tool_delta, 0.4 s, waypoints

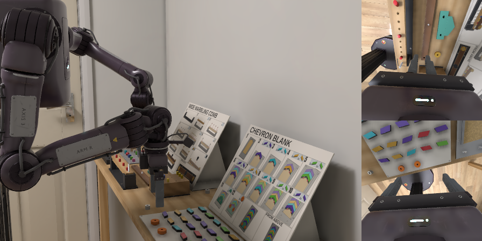R -68 407 1185, 0 100 0, 17 0 -99, 110. L -149 418 1698, 0 100 0, 94 0 33, 19. Base. Camera 531, 0 17 99, 100 1 0

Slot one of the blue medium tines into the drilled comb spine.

R500500500500500500500 L394540512500500500500 B500500500
